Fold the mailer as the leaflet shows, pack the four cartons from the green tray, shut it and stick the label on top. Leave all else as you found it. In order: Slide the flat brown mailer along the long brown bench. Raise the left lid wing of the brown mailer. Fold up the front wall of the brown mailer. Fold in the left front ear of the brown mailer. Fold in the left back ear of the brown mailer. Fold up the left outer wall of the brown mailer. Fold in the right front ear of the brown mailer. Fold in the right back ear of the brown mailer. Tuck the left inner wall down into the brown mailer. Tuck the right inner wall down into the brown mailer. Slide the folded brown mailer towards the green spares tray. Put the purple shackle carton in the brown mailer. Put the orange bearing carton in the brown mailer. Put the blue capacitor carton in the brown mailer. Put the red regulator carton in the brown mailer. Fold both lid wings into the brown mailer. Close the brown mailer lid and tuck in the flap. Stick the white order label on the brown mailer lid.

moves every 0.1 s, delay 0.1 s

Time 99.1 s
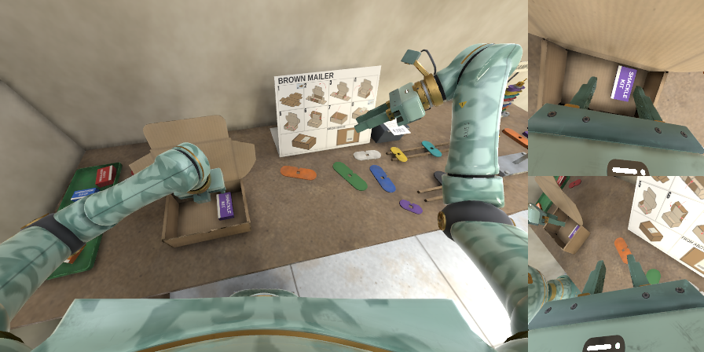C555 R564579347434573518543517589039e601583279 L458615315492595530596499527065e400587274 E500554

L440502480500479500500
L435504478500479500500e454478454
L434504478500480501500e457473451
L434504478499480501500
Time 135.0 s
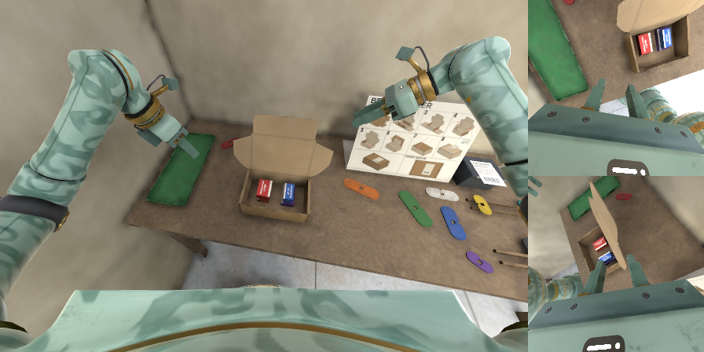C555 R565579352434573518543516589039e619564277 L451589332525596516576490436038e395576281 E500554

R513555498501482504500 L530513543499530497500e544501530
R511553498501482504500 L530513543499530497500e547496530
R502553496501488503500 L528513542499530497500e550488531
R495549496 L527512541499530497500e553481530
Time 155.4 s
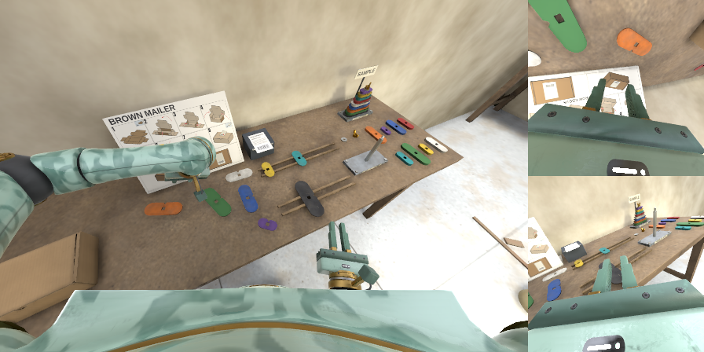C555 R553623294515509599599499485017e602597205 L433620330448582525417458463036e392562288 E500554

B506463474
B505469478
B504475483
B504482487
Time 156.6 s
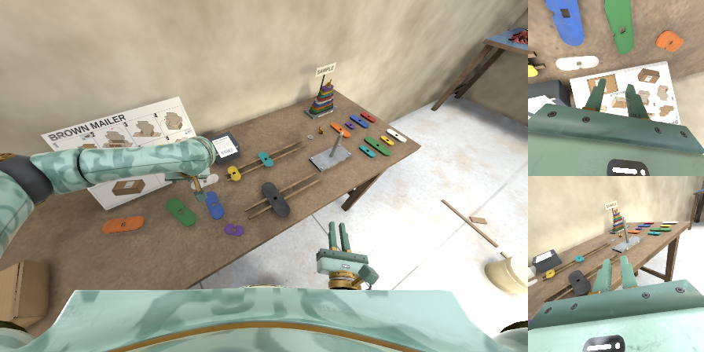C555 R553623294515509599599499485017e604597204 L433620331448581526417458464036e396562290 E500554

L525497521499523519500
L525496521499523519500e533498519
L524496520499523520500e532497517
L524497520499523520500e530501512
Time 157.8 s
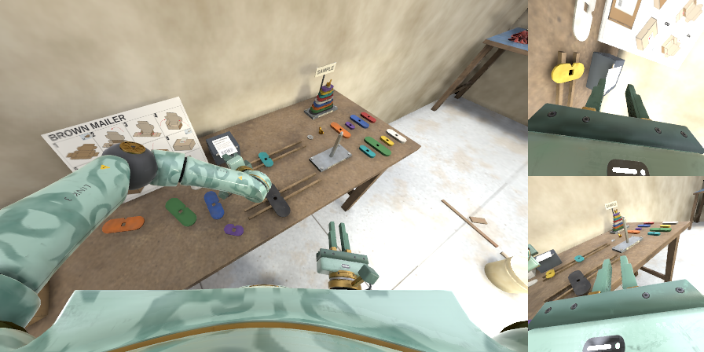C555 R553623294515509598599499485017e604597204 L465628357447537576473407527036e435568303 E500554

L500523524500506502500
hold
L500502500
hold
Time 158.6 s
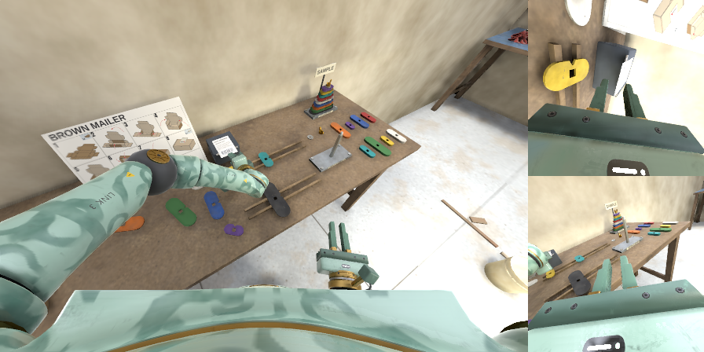C555 R553623294515509599599499485017e604597204 L466638372452534581483406530022e445571301 E500554

L489501522
L493499511
hold
hold
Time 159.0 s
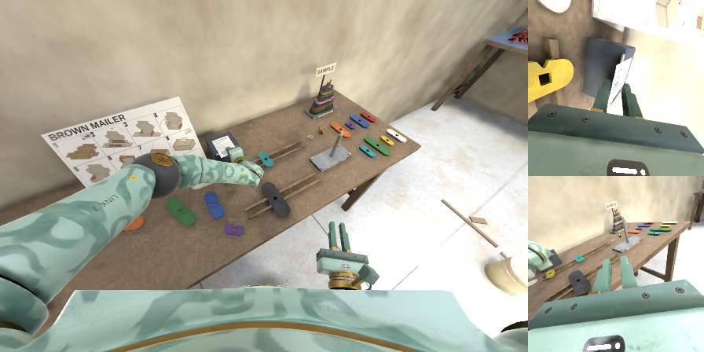C555 R553623294515509599599499485017e604597204 L463638380452534581483406530022e446572300 E500554

L500500500500500500478
hold
hold
hold
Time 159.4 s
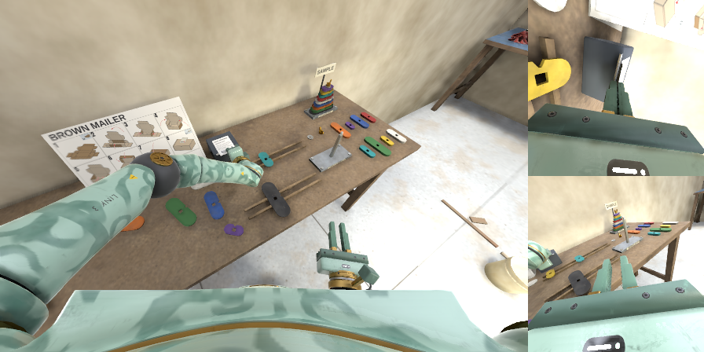C555 R553623294515509599599499485017e604597205 L463637380452533581484406529000e446572301 E500554

hold
hold
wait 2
L501503499
L501496498
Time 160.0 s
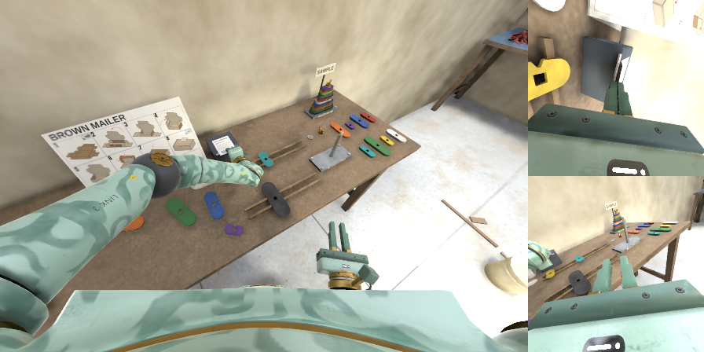C555 R553623294515509599599499485017e604597204 L463637380452532582484405528000e446572301 E500554

L501487498
L502475497
L501467498
L500463498
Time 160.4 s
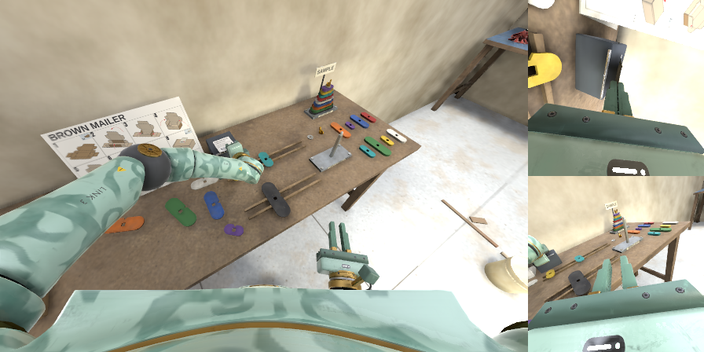C555 R553623294515509599599499485017e604597204 L463630379453534581483406530000e442568303 E500554

L500462499
L501474499
hold
L499500500500500500500
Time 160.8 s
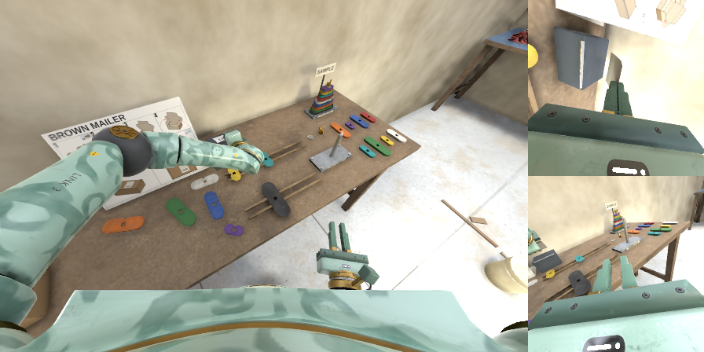C555 R553623294515509599599499485017e604597204 L464618379453534581483406530000e436560306 E500554

L499500500
hold
hold
L501500500e497509497
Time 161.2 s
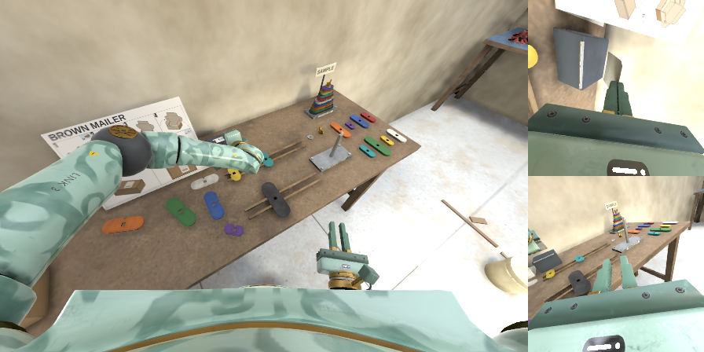C555 R553623294515509599599499485017e604597204 L463618379453534581483406530000e435560306 E500554

Le492520492
L499501500e490527489
Le491527487
Le493527486
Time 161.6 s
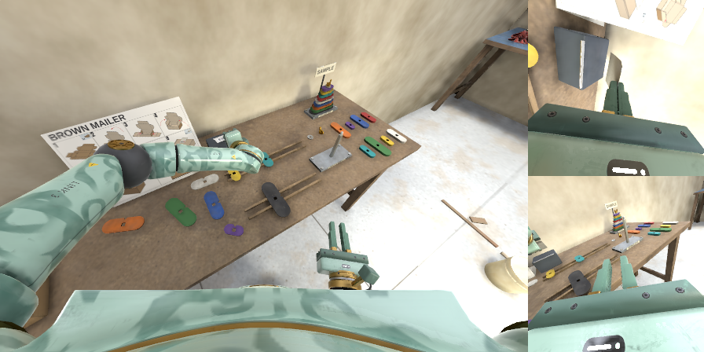C555 R553623294515509599599499485017e604597204 L463618379453535581483406530000e433567303 E500554

Le496526485
Le498526485
Le500525484
L499500499e502521486
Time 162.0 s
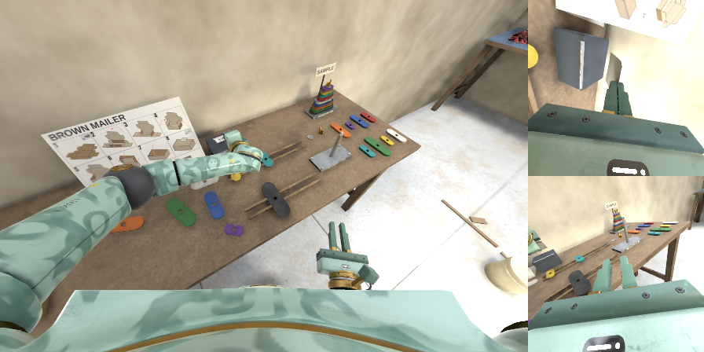C555 R553623294515509599599499485017e604597204 L463618379453535581483406530000e431578297 E500554

Le502512491
hold
hold
hold
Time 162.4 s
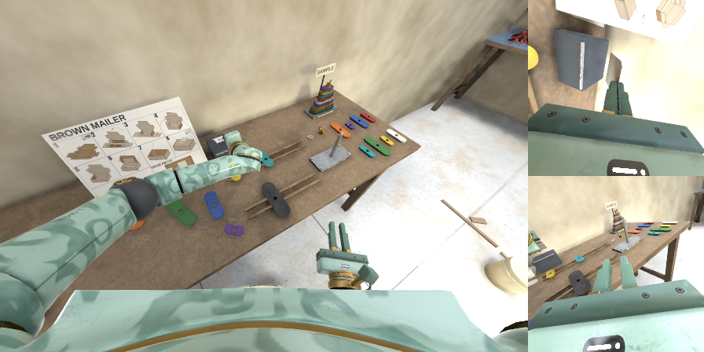C555 R553623294515509599599499485017e604597204 L463619379453534581483406530000e432584293 E500554

L511499480
L519498460
L509498450
L488498452
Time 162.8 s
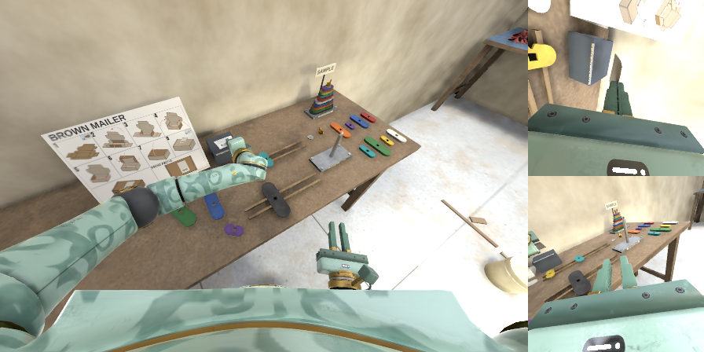C555 R553623294515509599599499485017e604597204 L467618371453535581483406530000e431587290 E500554

L469500459500499500500
L458500464
L453500467500498501500
L452500467
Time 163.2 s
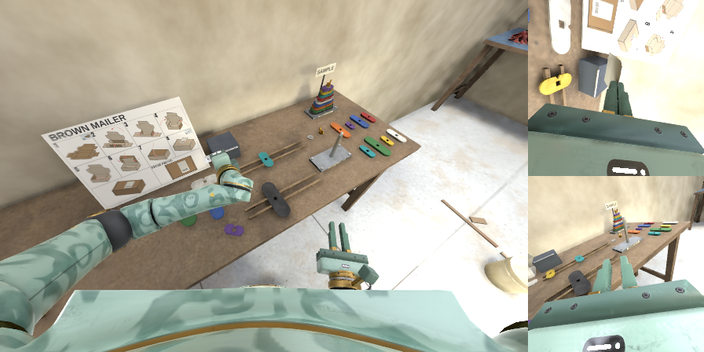C555 R553623294515509599599499485017e604597204 L458618353453535581482406530000e417594279 E500554

L452500468500498500500
L452499468
L453500468
L452500467
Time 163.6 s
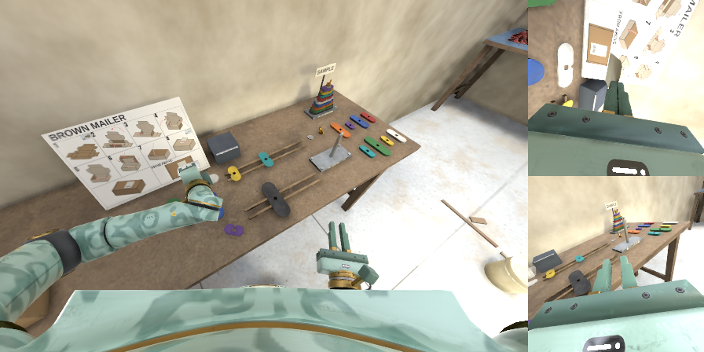C555 R553623294515509599599499485017e604597204 L436618339452535580482406530000e399592267 E500554

L452500467500499500500
L452500468499498500500
L453500468
L453500468
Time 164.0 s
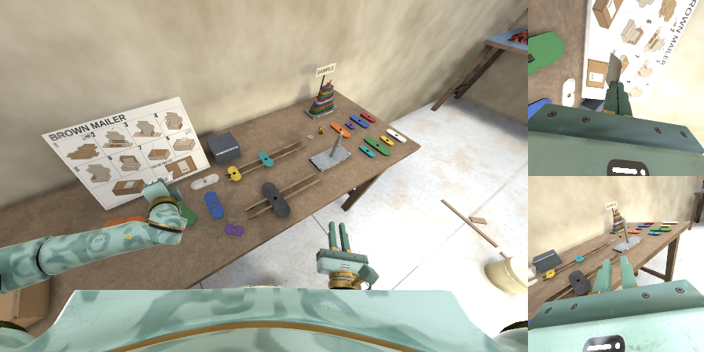C555 R553623294515509599599499485017e604597204 L419618327451536580481407530000e381582255 E500554

L453500468500499500500
L453500467
L455500466
L457500465500499500500
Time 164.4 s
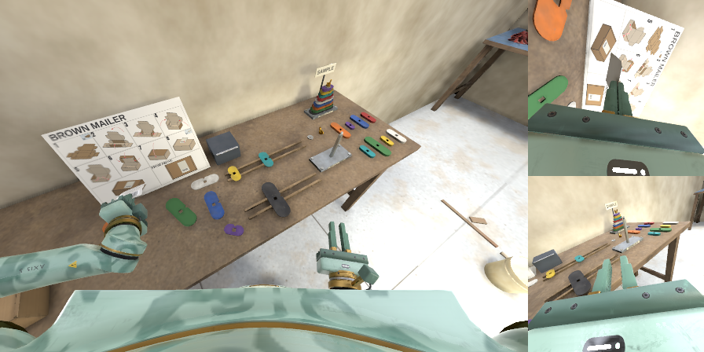C555 R553623294515509599599499485017e604597204 L397618312451536579481407530000e368565243 E500554

L458500464
L459500462499499500500
L459499461
L460499461500499500500
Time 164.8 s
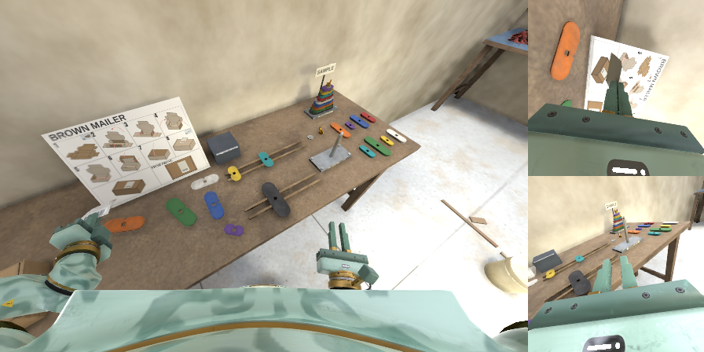C555 R553623294515509599599499485017e604597204 L379618296450537579480407531000e363546234 E500554

L460500461
L460500461
L459500461
L460500461499499501500e501482494
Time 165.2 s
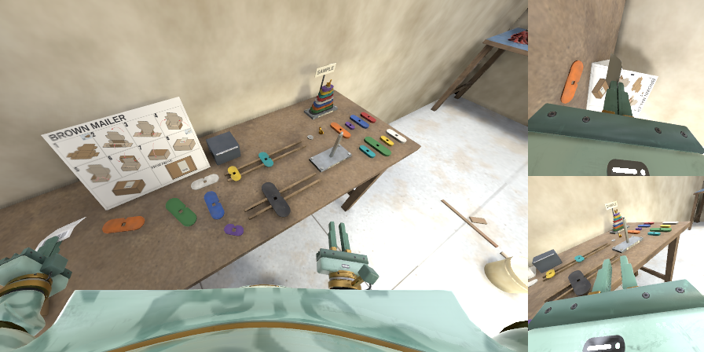C555 R553623294515509599599499485017e604597204 L362618280450537578480407530000e362532231 E500554

L460500461
L460500461500498500500
L460500461
L460500461
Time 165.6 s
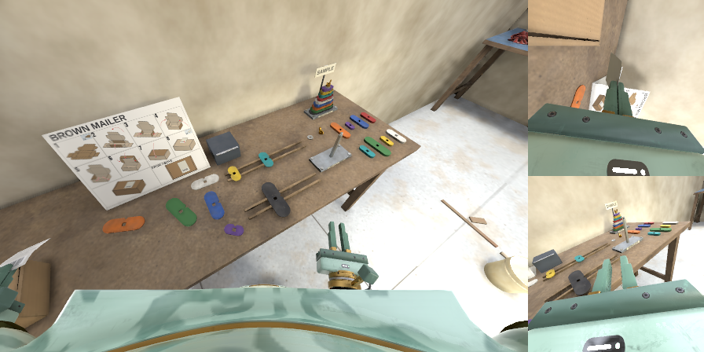C555 R553623294515509599599499485017e604597205 L348618265449537578480407531000e363527229 E500554

L460500460
L460500461
L460500461
L463500464
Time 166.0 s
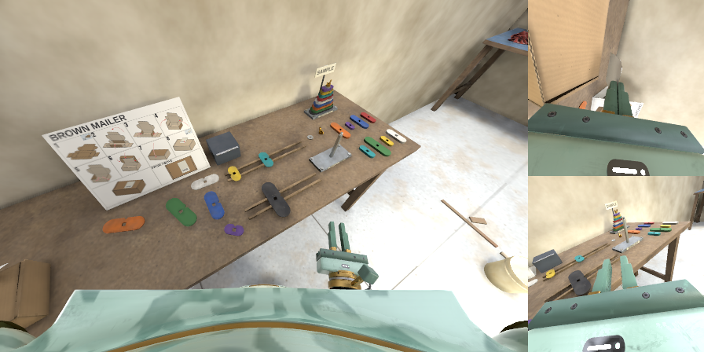C555 R553623294515509599599499485017e604597204 L329618247449537578479407531000e363529229 E500554

L476499477
hold
L500500499500498500500
hold
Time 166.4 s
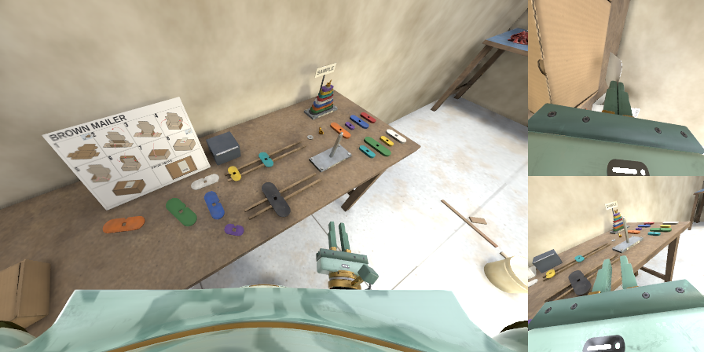C555 R553623294515509599599499485017e604597204 L321618239449537577479407531000e362534228 E500554

L500500500
L500501500
L501506500
L503512499
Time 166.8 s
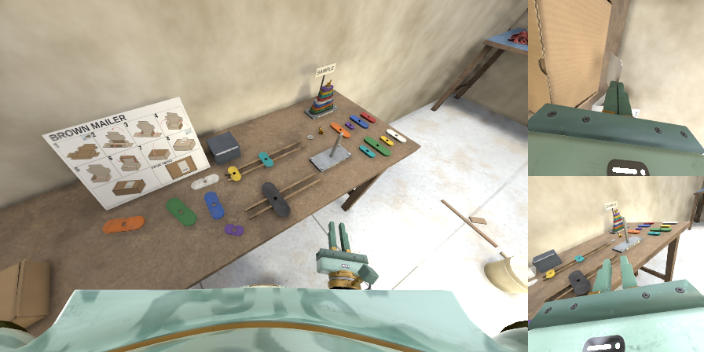C555 R553623294515509599599499485017e604597204 L321619239448537577479407531000e362534228 E500554

L503515499500501500500
L503515498
L504515496
L505515494
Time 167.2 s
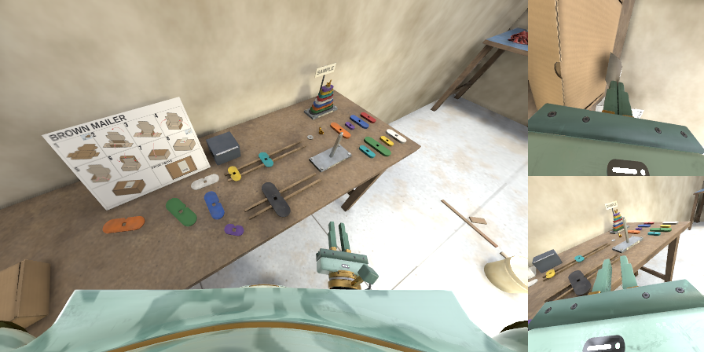C555 R553623294515509599599499485017e604597204 L322625238449537577479407531000e362540228 E500554

L504515494
L504515494
L503516494
L503515495
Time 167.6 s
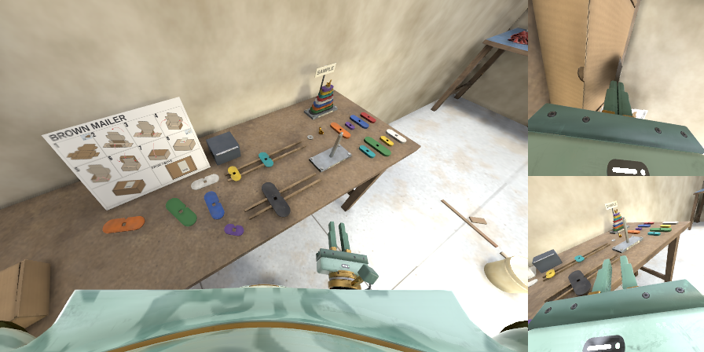C555 R553623294515509599599499485017e604597204 L324631236449537577479407531000e363547227 E500554

L503509497
hold
L500500500
hold
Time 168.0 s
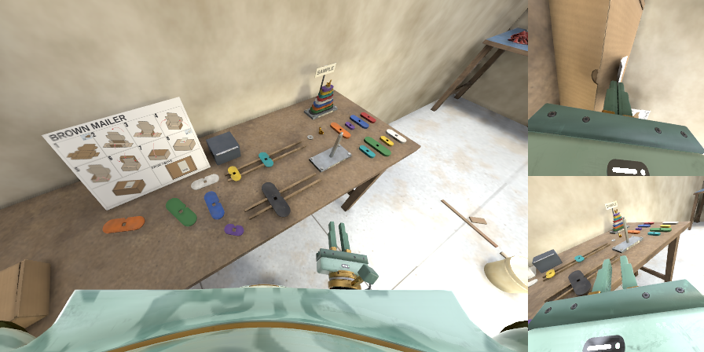C555 R553623294515509599599499485017e604597204 L324635235449537577479407531000e364552227 E500554

L500499500500500500510
L500498500500500500508
L500497499
L501496499500500500503
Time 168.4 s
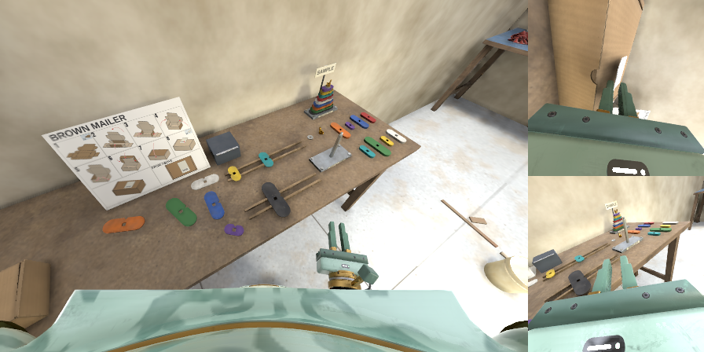C555 R553623294515509599599499485017e604597204 L324634235449537577479407531010e364551227 E500554

L503496496
L510496486
L515495478498500499495
L504486492489500493500
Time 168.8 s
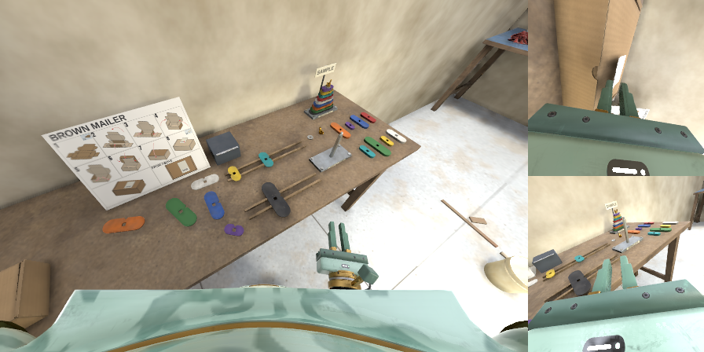C555 R553623294515509599599499485017e604597204 L327633231449538577479407531013e364551226 E500554

L489478514481500487493
L477487536479501486500
L471504548481501488495
L467517550485501490500
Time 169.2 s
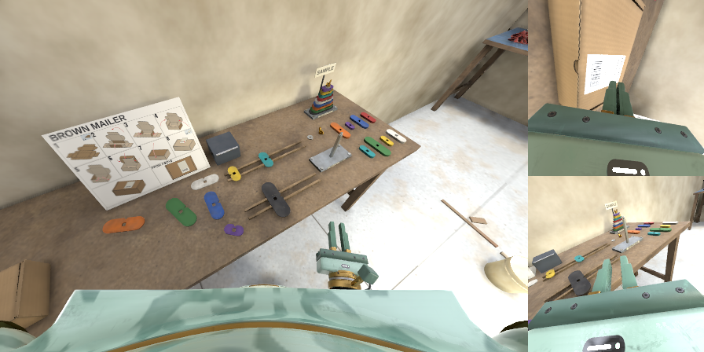C555 R553623294515509599599499485017e604597204 L322628239457562565465422552000e362531228 E500554

L470522543488500492500
L482521526
L494514509
L501504499
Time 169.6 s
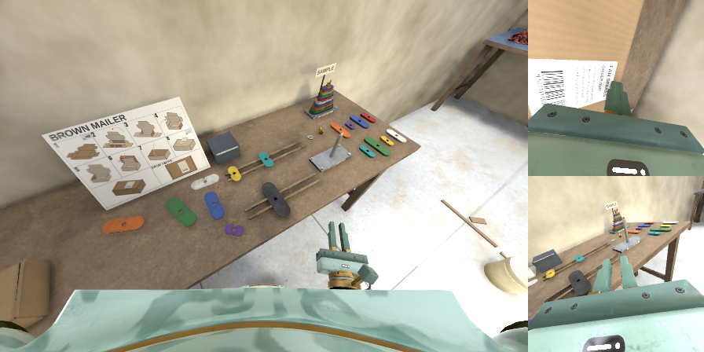C555 R553623294515509599599499485017e604597204 L312635253463574556459433562000e363529231 E500554

L502495496
L511493482499500500500
L520497469
L517504474
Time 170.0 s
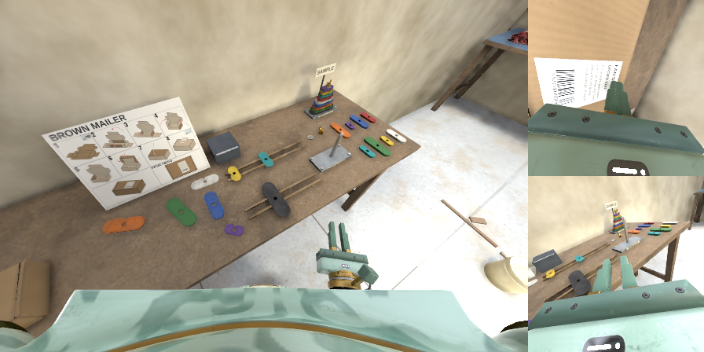C555 R553623294515509599599499485017e604597204 L315635249463575555459433562000e363529231 E500554

L507509490
L501504499
L502495498
L512491483
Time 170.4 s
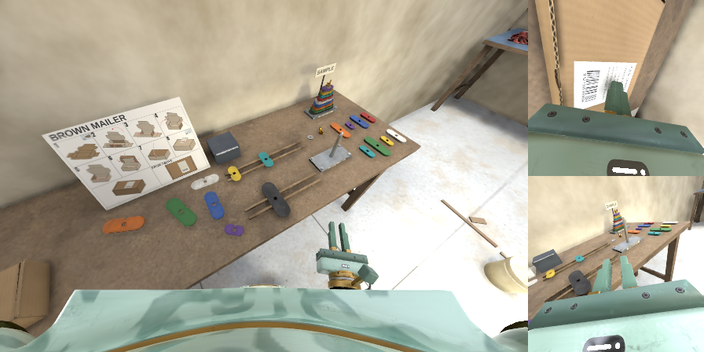C555 R553623294515509599599499485017e604597204 L318637244463574555459433562000e363530230 E500554

L521496469
L516505475
L506511490
L500504500
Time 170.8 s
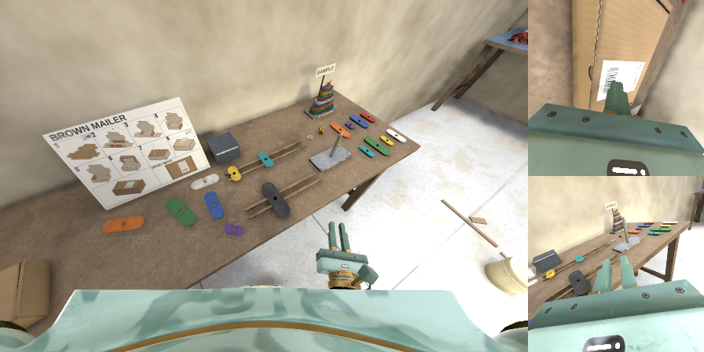C555 R553623294515509599599499485017e604597205 L324636235463574555459433562000e363529230 E500554

L500494501
L501492500
hold
hold
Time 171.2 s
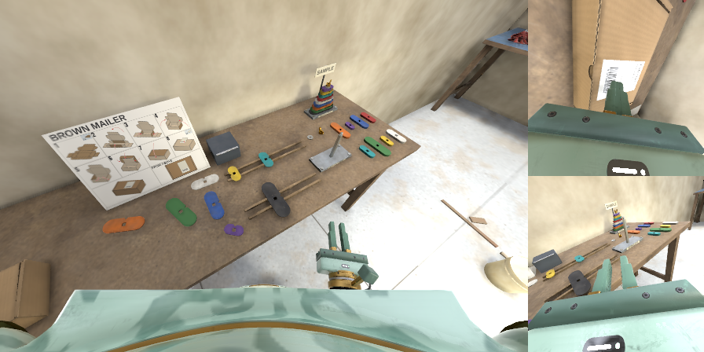C555 R553623294515509599599499485017e604597204 L324635235463574555459433562000e363529230 E500554

hold
L494482492
L488465484500500500524
L478463476
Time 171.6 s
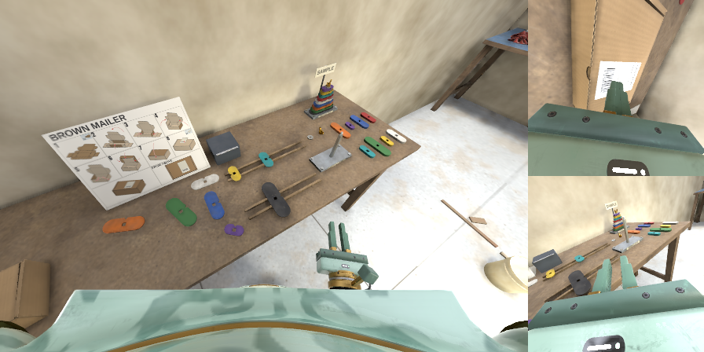C555 R553623294515509599599499485017e604597204 L322631233463574555459433562000e363528230 E500554

L469473472501500500528
L462479469
L461480468500500500517
L462478468
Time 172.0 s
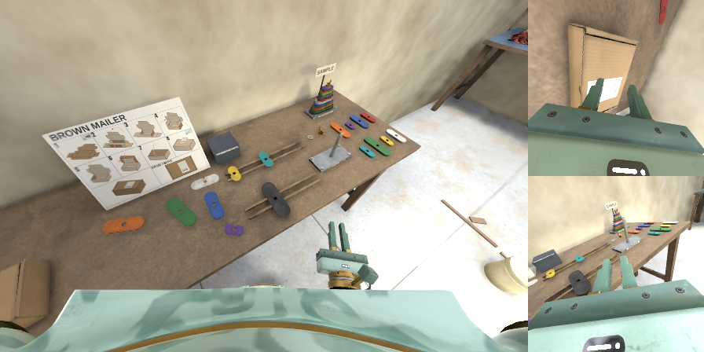C555 R553623294515509599599499485017e604597204 L309619222463574556459433562056e363526229 E500554

L465479470
L478487482
L491496494
L498499499
